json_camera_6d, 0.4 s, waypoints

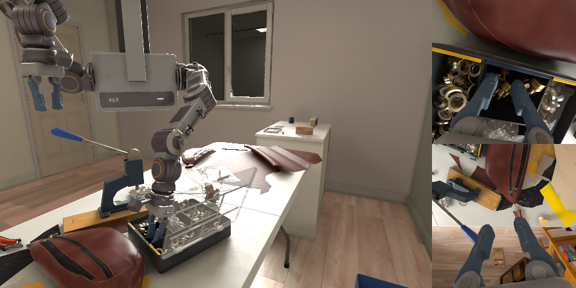R -392 -93 569, 1 97 23, -22 23 -95, 28. L -161 240 635, -19 98 5, -66 -17 73, 18. Base. Camera 363, -1 -97 -23
{"right": {"position": [-0.392, -0.093, 0.569], "rotation": [0.974, 0.042, -0.221, -0.225, 0.230, -0.947], "gripper": 0.028}, "left": {"position": [-0.161, 0.240, 0.635], "rotation": [-0.727, -0.104, -0.679, -0.661, -0.165, 0.732], "gripper": 0.018}, "base": [0.000, 0.000, 0.000]}

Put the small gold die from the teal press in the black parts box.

{"right": {"position": [-0.392, -0.093, 0.570], "rotation": [0.974, 0.043, -0.222, -0.226, 0.230, -0.946], "gripper": 0.028}, "left": {"position": [-0.161, 0.204, 0.630], "rotation": [-0.728, -0.100, -0.678, -0.661, -0.163, 0.733], "gripper": 0.018}, "base": [0.000, 0.000, 0.000]}
